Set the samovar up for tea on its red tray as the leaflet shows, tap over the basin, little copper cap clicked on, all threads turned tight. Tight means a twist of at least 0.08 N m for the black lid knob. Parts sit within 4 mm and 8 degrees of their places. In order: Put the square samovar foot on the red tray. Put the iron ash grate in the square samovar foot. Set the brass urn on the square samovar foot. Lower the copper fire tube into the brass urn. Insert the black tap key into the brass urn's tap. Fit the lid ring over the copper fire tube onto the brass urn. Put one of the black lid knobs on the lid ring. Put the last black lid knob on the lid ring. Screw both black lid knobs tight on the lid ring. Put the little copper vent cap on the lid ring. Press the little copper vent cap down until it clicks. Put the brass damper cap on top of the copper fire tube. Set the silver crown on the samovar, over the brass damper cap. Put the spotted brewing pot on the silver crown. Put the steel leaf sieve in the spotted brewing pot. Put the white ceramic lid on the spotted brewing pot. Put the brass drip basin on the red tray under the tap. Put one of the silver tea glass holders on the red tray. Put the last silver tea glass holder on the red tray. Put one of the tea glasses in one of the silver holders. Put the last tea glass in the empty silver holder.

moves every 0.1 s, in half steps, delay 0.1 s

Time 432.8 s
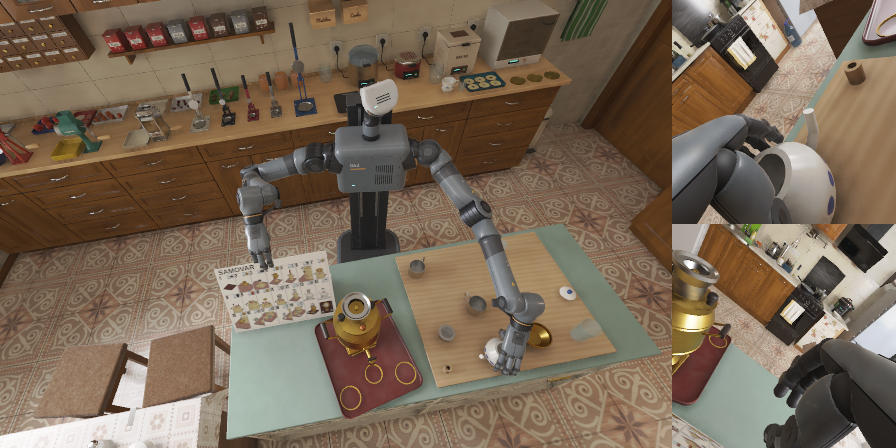C553 R428727385503598482515482403028t517525623i526569625m506569624r487540566e397730490 L625800323500600500533500594096t517520618i530387619m506386621r481387618e616737430

hold
hold
hold
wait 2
L500502500t500494504i500504503m500505503r501505503
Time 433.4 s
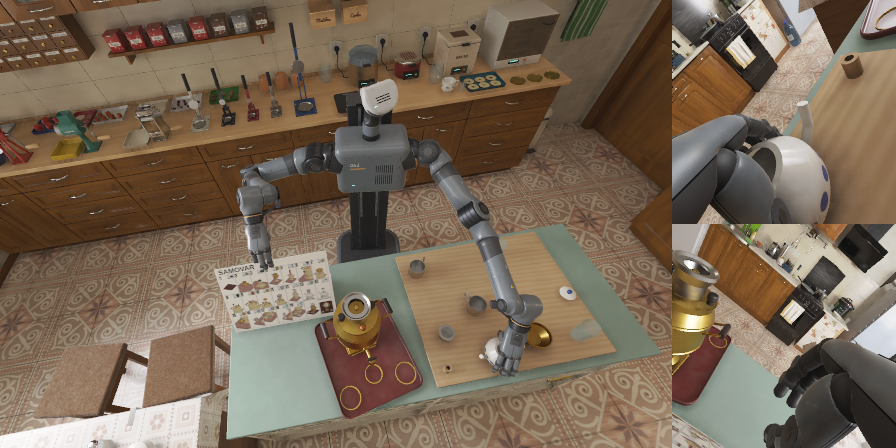C553 R428727385503598482515482403028t517525623i526569625m506569624r487540566e397730490 L625803323500600500533500594096t517520618i530387619m506386621r481387618e614738429

L500504500
Lt500493503i500502501m500505503r501506503
Lt500509495i500502500m500506501r501506501
Lm500506501r501506500
